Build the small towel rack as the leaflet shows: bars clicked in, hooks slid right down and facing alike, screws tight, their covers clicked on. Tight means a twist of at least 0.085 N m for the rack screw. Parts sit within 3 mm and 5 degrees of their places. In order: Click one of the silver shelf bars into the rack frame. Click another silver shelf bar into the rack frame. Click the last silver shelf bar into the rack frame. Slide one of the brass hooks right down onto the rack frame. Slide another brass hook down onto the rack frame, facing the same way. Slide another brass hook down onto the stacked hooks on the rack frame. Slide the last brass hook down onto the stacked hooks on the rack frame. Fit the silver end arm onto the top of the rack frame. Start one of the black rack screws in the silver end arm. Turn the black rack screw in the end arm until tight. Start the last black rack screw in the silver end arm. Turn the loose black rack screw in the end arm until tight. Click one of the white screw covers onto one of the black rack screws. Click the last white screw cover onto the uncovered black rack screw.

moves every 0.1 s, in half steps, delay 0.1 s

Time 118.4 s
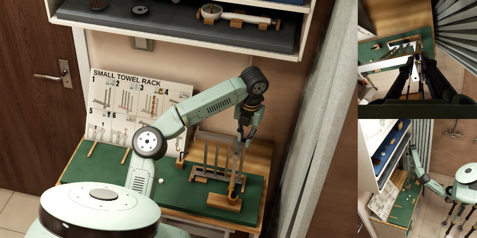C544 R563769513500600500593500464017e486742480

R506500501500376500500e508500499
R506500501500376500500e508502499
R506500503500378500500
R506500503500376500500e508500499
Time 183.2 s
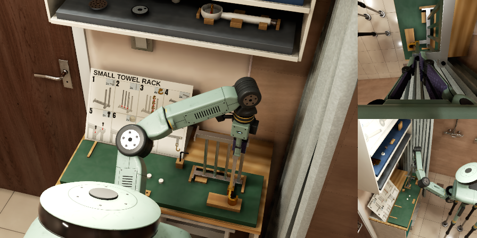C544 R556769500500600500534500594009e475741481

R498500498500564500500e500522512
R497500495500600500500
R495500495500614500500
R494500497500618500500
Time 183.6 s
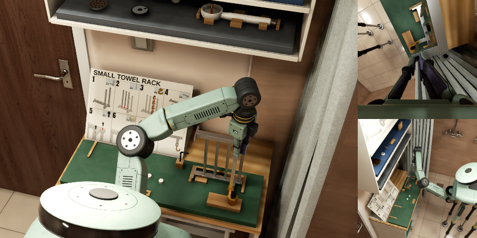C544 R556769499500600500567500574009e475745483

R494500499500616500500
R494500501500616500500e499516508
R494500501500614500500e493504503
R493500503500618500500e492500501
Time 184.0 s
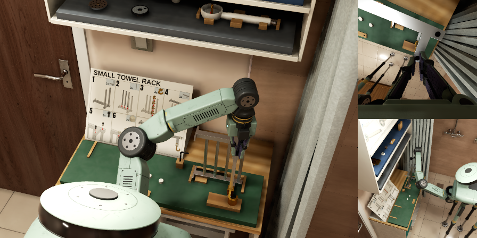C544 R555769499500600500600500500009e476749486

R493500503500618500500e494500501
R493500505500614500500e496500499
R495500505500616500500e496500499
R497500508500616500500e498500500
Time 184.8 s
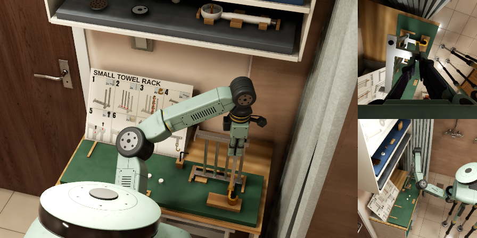C544 R554769501500600500494500400009e474749486

hold
R498500502502524500500
R499500504502550500500e502500500
R499500506500562500500
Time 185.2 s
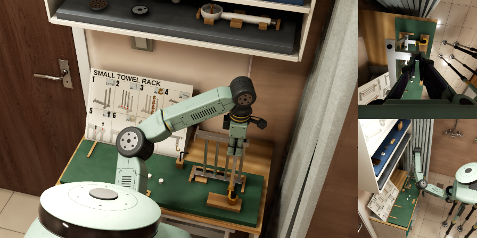C544 R554769501500600500481500402009e474750486

R501500506500560500500e502498498
R501500504502560500500
R501500504502560500500e502496498
R501500504502562500500e500496498
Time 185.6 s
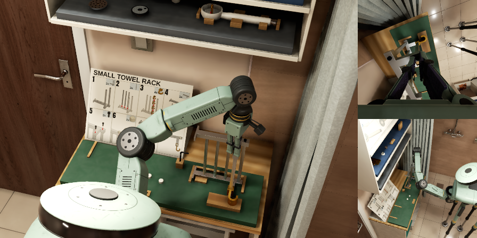C544 R554769501500600500441500419009e475750486

R501500504500560500500
R502500502500560500500e502498498
R502500502500558500500
R500500500500494500500e500502500
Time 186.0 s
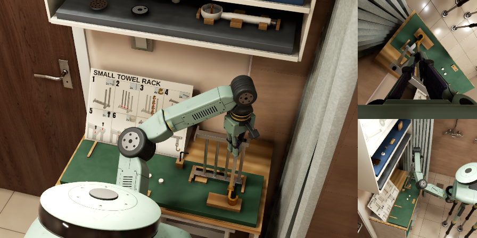C544 R554769502500600499412500452009e475750486

hold
R500500500500482500500
hold
hold
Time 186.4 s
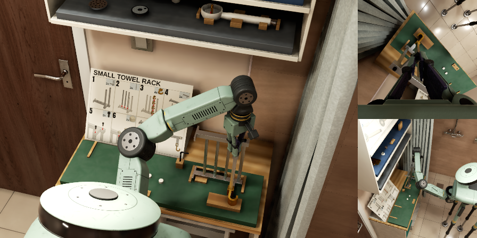C544 R554769502500600499413500450009e476750486

R502500502500514500500
R502500502502528500500e500494498
R502500502502534500500
R502500500502532500500
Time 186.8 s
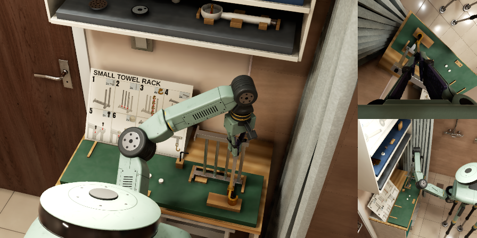C544 R554769502500600500408500461009e476750486

R502500500500520500500
Re498496498
hold
hold
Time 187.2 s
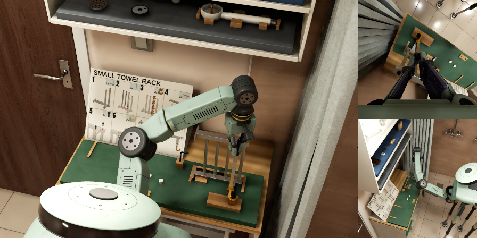C544 R555769502500600500404500473008e476750486

R502500502500524500500
R504500503500548500500e502500498
R504500501500558500500
R504500499500558500500e502498498
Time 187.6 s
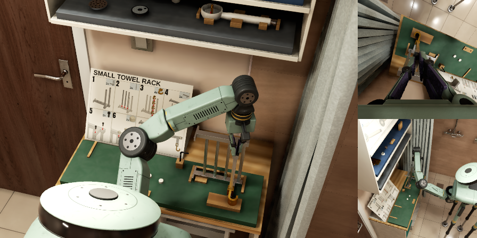C544 R555769502500600500400500494008e476750486

R504500499500560500500
R504500501500558498500e500498500
R504500501500560498500
R498500500500480500500e500500500
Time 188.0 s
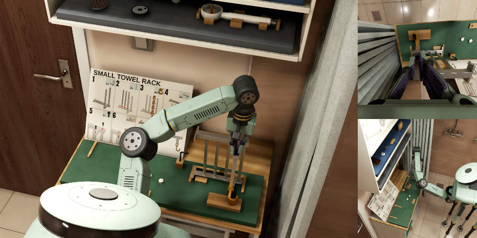C544 R556769502500600500407500536008e477750486

hold
hold
hold
hold
R502500500500514500500e500494498
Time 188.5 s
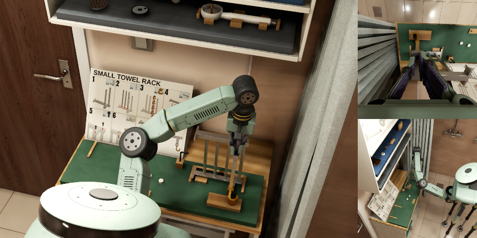C544 R555769502500600500402500522008e477750486

R502500500500528500500
R502500500500534500500
R502500500500532500500e502498498
R502500500500522500500
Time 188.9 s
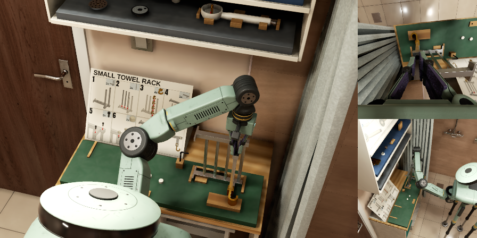C544 R556769502500600500407500536008e477750486

hold
hold
R500500500500502500514
hold
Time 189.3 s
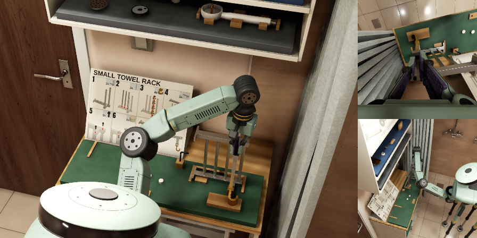C544 R556769502500600500410500545008e477749486

hold
hold
hold
hold
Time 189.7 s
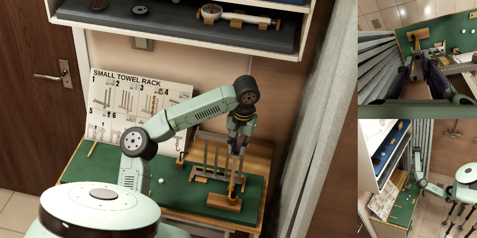C544 R556769502500600500411500545022e477749486

R498490500504494499512
R496480499509486493500
R492474499521468483500
R488476498531450475500
R484478497532442467500
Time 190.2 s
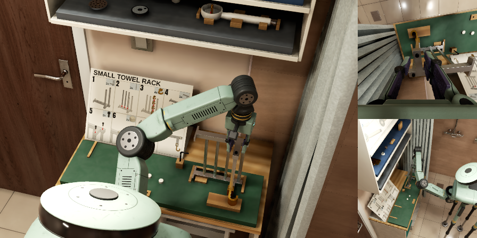C544 R555766502505600508406502534034e473746484

R482480497531440463500e426500494
R476486496525440460500e431514499
R472496497519440459500e428514494
R462508496511440459500e419498476
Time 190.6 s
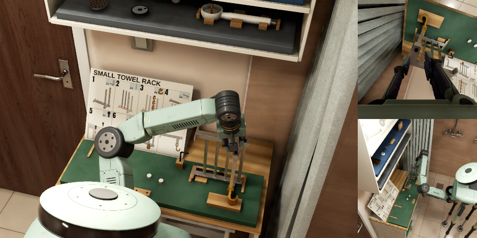C544 R551762501520592535403523496034e458745482

R454518494505440460500e418496470
R442532492498438461500
R435544491492438462500
R426556492488436463500
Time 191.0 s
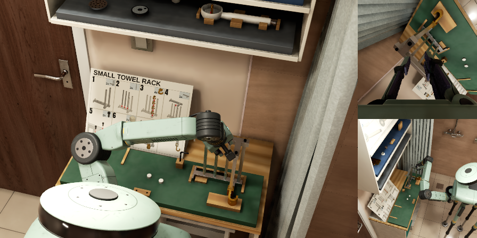C544 R542765500527582550424550459034e441745477

R424560491486436465500
R422566493481434466500
R425566498479434466500
R429566502477434468500
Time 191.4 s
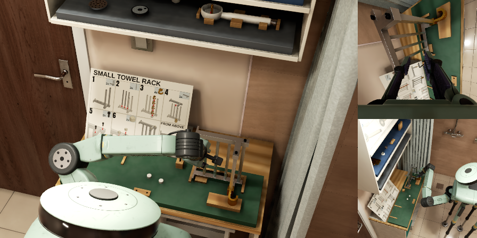C544 R527778498524580555465559427034e425751471

R432564507477436468500e447540477
R439562510475436469500e455540480
R445560515474436471500e463534482
R450560522472434475500
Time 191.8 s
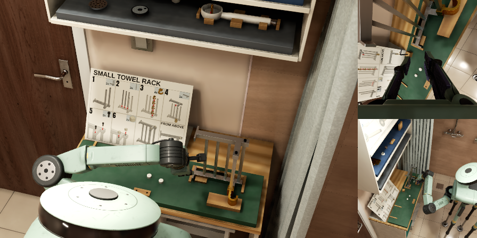C544 R512791499519584551516548414034e413760466

R453558527469434477500
R457558529469432479500
R460556532468432483500
R462556534470430485500
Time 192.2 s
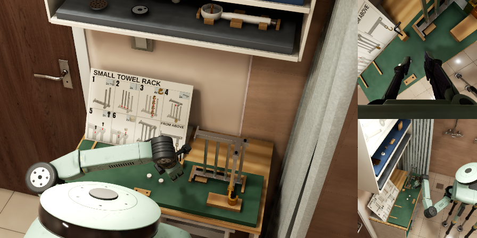C544 R504802504513590541557527423034e408765463

R462556534472430487500
R462554532473430491500
R464550531475434494500
R476534520485456495500
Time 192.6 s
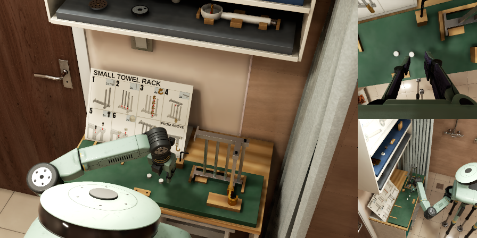C544 R494815511505597524593504463034e408767465

R490514509494480499500
R498502502500496500500
hold
hold
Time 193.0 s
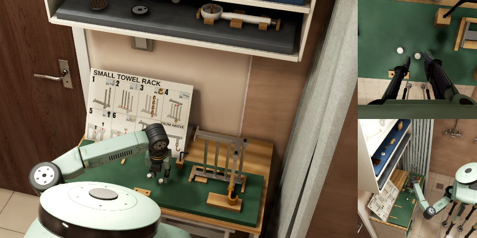C544 R491820514503598517599500483034e408768465

hold
hold
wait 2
R502526502
R503548507
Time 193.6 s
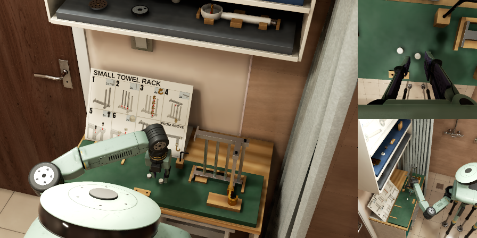C544 R491820514503598517598500482034e408768465

R503542505
R502518502
hold
R500500500500500500475
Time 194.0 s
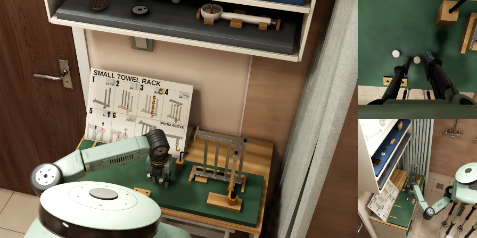C544 R492827515503598517598500482034e408772467

hold
hold
hold
hold
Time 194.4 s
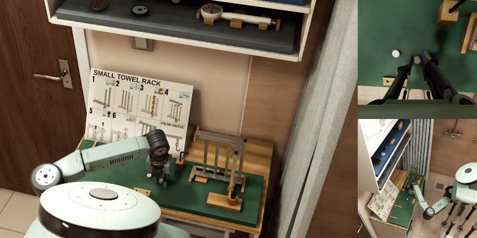C544 R492827515503598517598500482019e408772467

hold
hold
hold
hold
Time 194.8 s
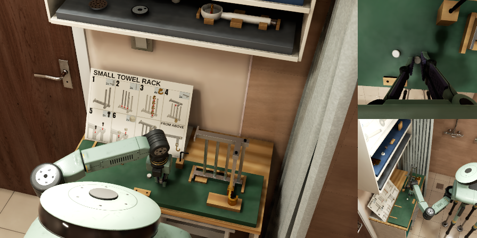C544 R492827515503598517598500482016e408772467

hold
R504462490500502500500e502490498
R510424477500504500500
R521404447500512500500
